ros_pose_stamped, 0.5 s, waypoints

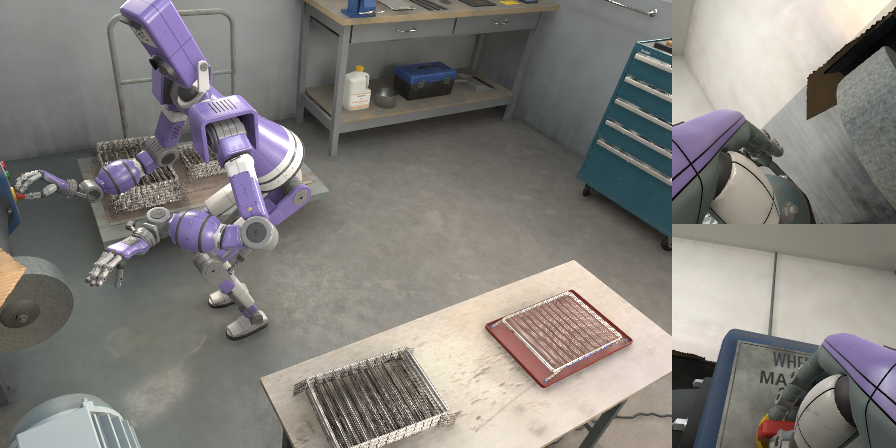R 645 -206 687, 94 32 -12, 22 -32 92, 9, tips 10 32 124, 21 52 124, 4 60 126, -12 66 121. L 522 376 735, 60 42 -68, -55 -41 -73, 96, tips 15 12 123, 21 -106 124, 4 -106 125, -13 -107 122. Base. Camera 624 1489 1738, -47 -64 -60, -84 53 10
right_pose: {position: {x: 0.6455, y: -0.2059, z: 0.6868}, orientation: {x: 0.541, y: 0.515, z: 0.604, w: 0.276}}
right_gripper: {position: 0.0093}
right_thumb: {thumb_x: 0.0103, thumb_y: 0.0319, thumb_z: 0.1242}
right_index: {index_x: 0.0212, index_y: 0.0522, index_z: 0.1238}
right_middle: {middle_x: 0.0037, middle_y: 0.0601, middle_z: 0.1264}
right_ring: {ring_x: -0.0117, ring_y: 0.0659, ring_z: 0.1214}
left_pose: {position: {x: 0.5217, y: 0.3757, z: 0.7346}, orientation: {x: -0.818, y: 0.415, z: -0.188, w: 0.351}}
left_gripper: {position: 0.0960}
left_thumb: {thumb_x: 0.0150, thumb_y: 0.0120, thumb_z: 0.1231}
left_index: {index_x: 0.0211, index_y: -0.1057, index_z: 0.1242}
left_middle: {middle_x: 0.0040, middle_y: -0.1062, middle_z: 0.1253}
left_ring: {ring_x: -0.0125, ring_y: -0.1069, ring_z: 0.1215}
base: {forward: 0.0000, left: 0.0000, turn_left: 0.000}

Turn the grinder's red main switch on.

right_pose: {position: {x: 0.6462, y: -0.2082, z: 0.6845}, orientation: {x: 0.538, y: 0.529, z: 0.587, w: 0.293}}
right_gripper: {position: 0.0000}
right_thumb: {thumb_x: 0.0200, thumb_y: 0.0537, thumb_z: 0.1161}
right_index: {index_x: 0.0207, index_y: 0.0469, index_z: 0.1218}
right_middle: {middle_x: 0.0042, middle_y: 0.0525, middle_z: 0.1231}
right_ring: {ring_x: -0.0114, ring_y: 0.0618, ring_z: 0.1196}
left_pose: {position: {x: 0.5219, y: 0.3754, z: 0.7347}, orientation: {x: -0.818, y: 0.415, z: -0.187, w: 0.351}}
